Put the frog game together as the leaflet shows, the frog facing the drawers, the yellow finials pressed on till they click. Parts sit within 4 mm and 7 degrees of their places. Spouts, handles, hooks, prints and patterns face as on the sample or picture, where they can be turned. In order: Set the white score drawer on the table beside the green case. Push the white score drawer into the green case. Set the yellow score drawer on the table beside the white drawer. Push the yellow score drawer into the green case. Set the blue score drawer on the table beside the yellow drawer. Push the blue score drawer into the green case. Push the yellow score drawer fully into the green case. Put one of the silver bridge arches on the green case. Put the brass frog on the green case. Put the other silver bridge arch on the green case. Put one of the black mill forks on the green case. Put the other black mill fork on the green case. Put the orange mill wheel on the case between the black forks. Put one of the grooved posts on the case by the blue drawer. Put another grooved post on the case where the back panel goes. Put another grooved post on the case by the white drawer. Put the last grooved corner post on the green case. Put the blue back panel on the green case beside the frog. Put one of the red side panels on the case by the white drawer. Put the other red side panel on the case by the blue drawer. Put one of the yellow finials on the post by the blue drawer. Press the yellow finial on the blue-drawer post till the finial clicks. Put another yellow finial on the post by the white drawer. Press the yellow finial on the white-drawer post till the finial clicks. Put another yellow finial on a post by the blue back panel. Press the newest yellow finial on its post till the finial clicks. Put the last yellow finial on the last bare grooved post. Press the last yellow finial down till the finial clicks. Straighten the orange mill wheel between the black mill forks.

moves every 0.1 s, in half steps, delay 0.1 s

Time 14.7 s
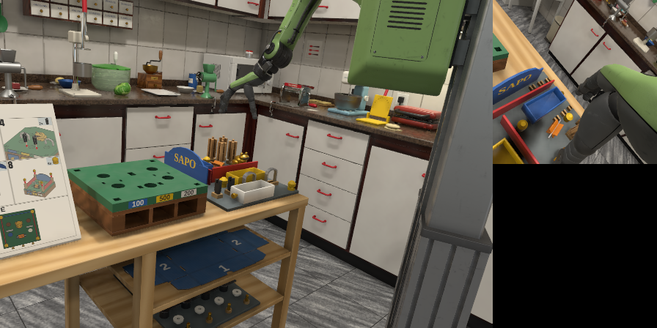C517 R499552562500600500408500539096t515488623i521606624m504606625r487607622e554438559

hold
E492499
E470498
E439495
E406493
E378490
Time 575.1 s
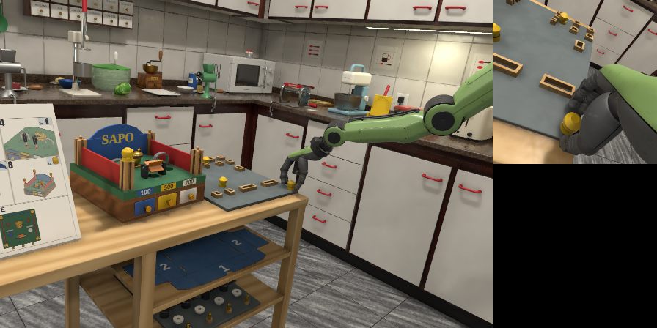C517 R549602547486598489439501579040t515519624i524574625m506574625r490540566e633529504

hold
Rt500505500i500495500m500495500
hold
Rt500505500i500495500m500495500
Rt500504500i500494500m500495500
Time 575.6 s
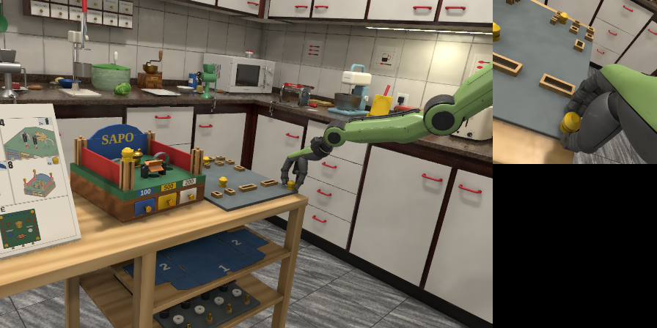C517 R549602547486598489439501579031t515523624i524570625m506570625r490540566e633529504

Rt500504500i500495500m500495500
Rt500504500i500494500m500495500
Rt500504500i500494500m500494500
Rt500499500i500499500m500495500
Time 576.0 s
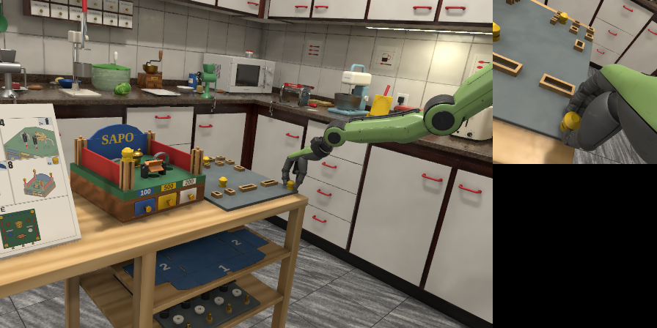C517 R549602547486598489439501579022t515527624i524564626m506564626r490540566e633529504

Rt500501500i499498500m500499500
Rt501509498i499496498m500498498r500501499
Rt501516496i499493498m500496497r500500497
Rt501514497m500495498
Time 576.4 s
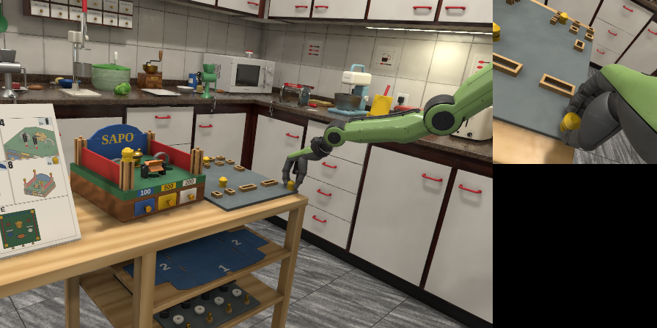C517 R549602547486598489439501579020t515527624i524562626m506562625r490540565e633529504

Rt501513497i499493498r500500497
Ri499492498m499494498r500500497
Rr500500497
Rt501513496r500500497
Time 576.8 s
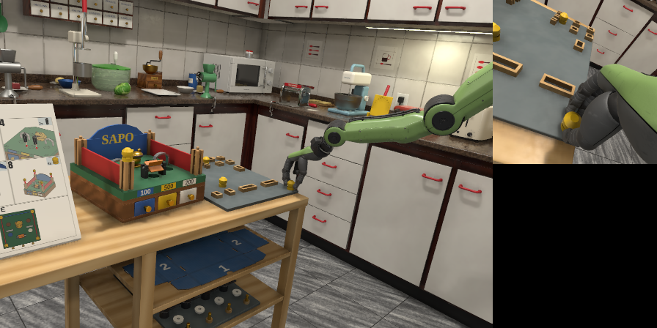C517 R549602547486598489439501579018t515528624i524562626m506561625r490540561e633529504

Rt501514496i498492497r500501497
R502498500i498491497r500501497
R502486500t502514496
R498470498t502515496r500501498
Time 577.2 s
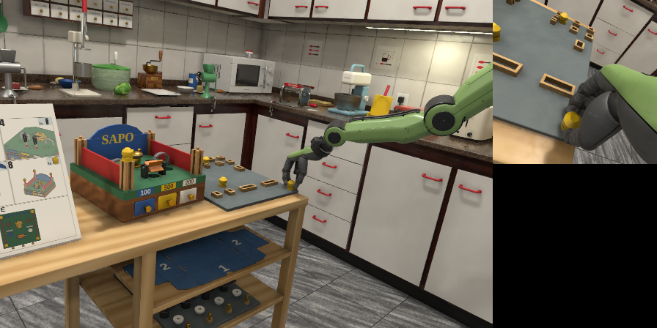C517 R549601547486598489439501579018t515529624i524562626m506561625r490541558e634529504

R490452497500502500500
R477436495m500494497r500501499
R462420491498500500500
R452412486496500501500t502516495i498490497r500501500
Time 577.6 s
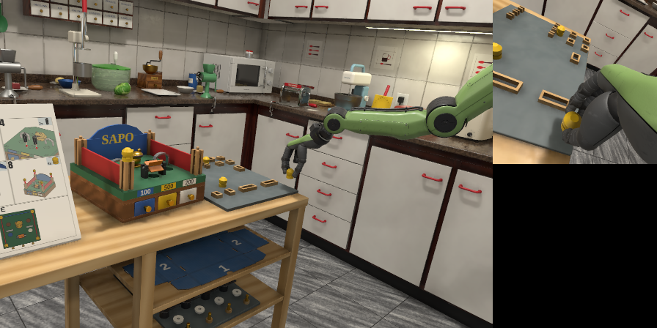C517 R545590546486598489440501580018t515529624i524562626m506561625r490542556e635530504

R449410485494502501500t502517495
R453410482
R459414483496500501500
R468424486496500499500
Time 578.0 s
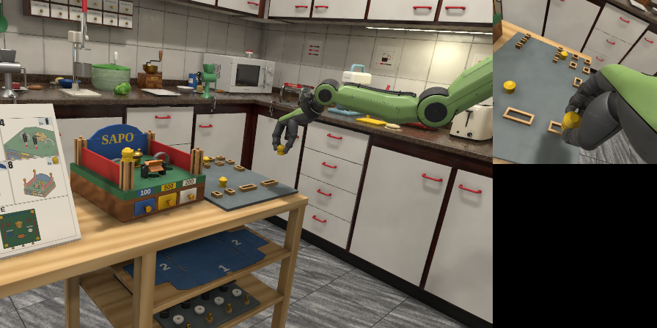C517 R535570543486598486441503580018t515529624i524562626m506561625r490543556e628524504

R474434487496500499500
R480448489
R489472491
R497492496
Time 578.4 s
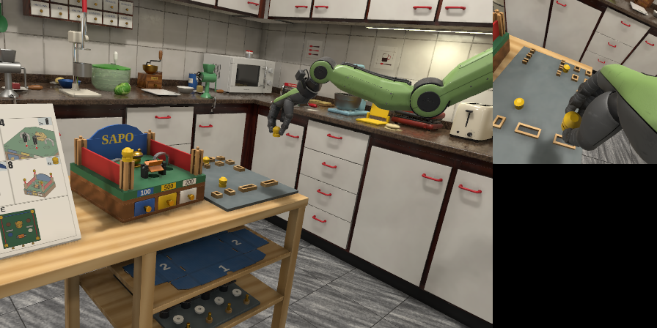C517 R530557541486598484441505580018t515529624i524562626m506561625r490543556e621518504

hold
R500500500
R500500500500500500500 B501500501
B510500509
B525501523
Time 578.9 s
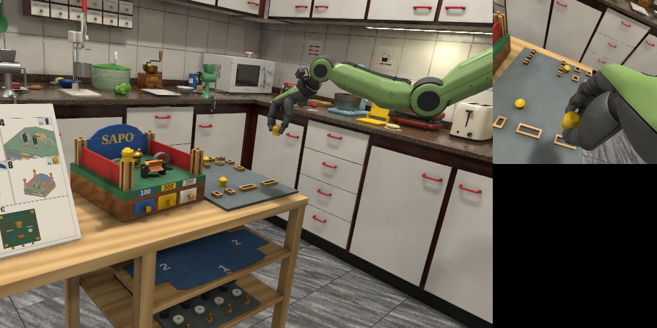C517 R530557540486598483441505580018t515529624i524562626m506561625r490543556e621518504

R492504499 B540501538
R484510498 B550502546
B554502549
B551502547
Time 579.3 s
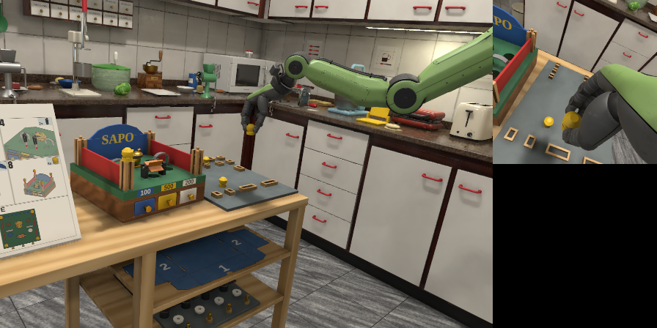C517 R505557527488598482433505574018t515529624i524562626m506561625r490543556e599518500

B542502538
B528501526
R508494501
R510494503
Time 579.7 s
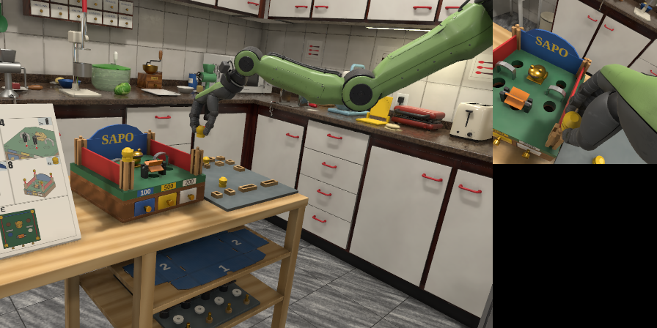C517 R474558508491598481425506565018t515529624i524562626m506561625r490543556e572518492

hold
R504496500
hold
hold
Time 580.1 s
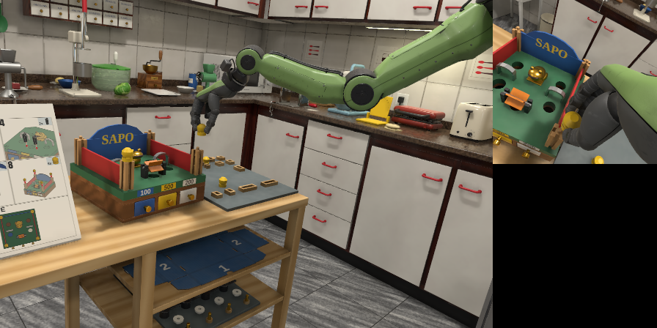C517 R476556509490598481425505566018t515529624i524562626m506561625r490543556e572518492

hold
hold
Ri498489497m501495499
hold
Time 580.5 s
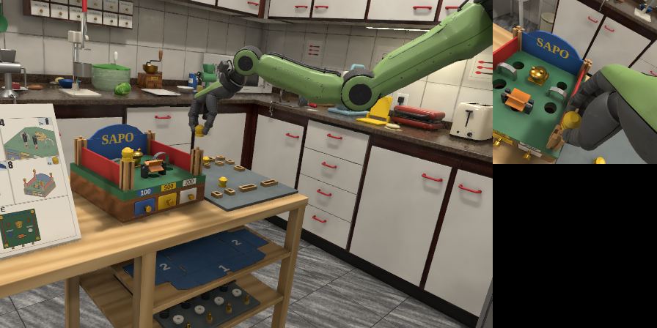C517 R475557508490598481425505566018t515529624i524562626m506561625r490543556e572518492

hold
R500492500e500492500
R502476500e500476500
R502460500e500462500
